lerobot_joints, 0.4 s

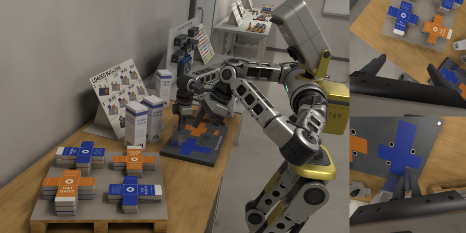R joints 91 -8 -96 49 -85 86 -146, 514 71 111, 0 0 -100, -40 92 0, 15. L joints 79 76 -51 116 -99 104 -126, 417 382 266, 35 13 -93, 34 -94 0, 110. Torso joints 429. Base. Camera 358 1423 771, 13 -91 -40, -98 -18 9
{"right_j1.pos": 91.3, "right_j2.pos": -8.3, "right_j3.pos": -96.0, "right_j4.pos": 49.1, "right_j5.pos": -85.0, "right_j6.pos": 86.3, "right_j7.pos": -146.4, "right_grip.pos": 14, "left_j1.pos": 78.7, "left_j2.pos": 76.5, "left_j3.pos": -51.1, "left_j4.pos": 115.5, "left_j5.pos": -99.3, "left_j6.pos": 104.1, "left_j7.pos": -126.5, "left_grip.pos": 100, "t1.pos": 429.1, "forward.pos": 0.0, "left.pos": 0.0, "turn_left.pos": 0.0}

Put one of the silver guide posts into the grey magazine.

{"right_j1.pos": 90.3, "right_j2.pos": -8.3, "right_j3.pos": -96.5, "right_j4.pos": 49.1, "right_j5.pos": -85.5, "right_j6.pos": 85.3, "right_j7.pos": -146.3, "right_grip.pos": 0, "left_j1.pos": 78.7, "left_j2.pos": 76.5, "left_j3.pos": -51.1, "left_j4.pos": 115.6, "left_j5.pos": -99.3, "left_j6.pos": 104.1, "left_j7.pos": -126.5, "left_grip.pos": 100, "t1.pos": 429.1, "forward.pos": -0.1, "left.pos": 0.0, "turn_left.pos": 0.0}
